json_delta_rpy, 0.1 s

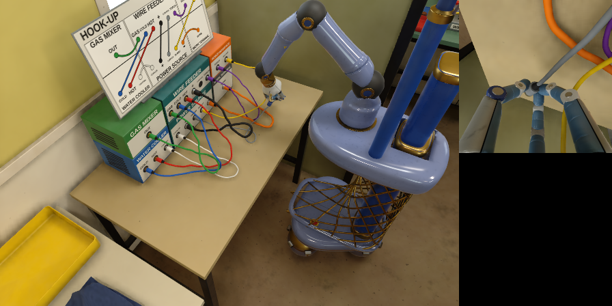R 444 -67 872, -8 -47 -88, 98 -17 0, 10, tips 0 -18 149, 6 9 146, -4 9 145. Base. Camera -32 1078 1911, 36 -53 -76, -85 -52 -4

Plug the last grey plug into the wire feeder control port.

{"arm": {"grip": 0.28}}
